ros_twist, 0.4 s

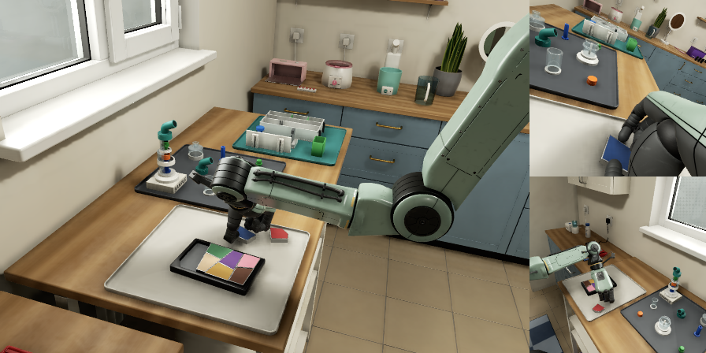R 572 81 833, 19 1 -98, 6 -100 0, 17, tips 23 30 129, 23 80 131, 8 52 85, -13 49 76. Camera 12 751 1450, 53 -71 -46, -78 -63 6

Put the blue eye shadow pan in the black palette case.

twist: {linear: {x: 0.004, y: 0.014, z: 0.059}, angular: {x: 0.00, y: 0.00, z: 0.22}}
gripper: {position: 0.002}
thumb: {thumb_x: 0.000, thumb_y: 0.006, thumb_z: 0.000}
index: {index_x: 0.001, index_y: -0.005, index_z: 0.000}
middle: {middle_x: 0.000, middle_y: 0.000, middle_z: -0.014}
ring: {ring_x: 0.000, ring_y: 0.003, ring_z: -0.009}
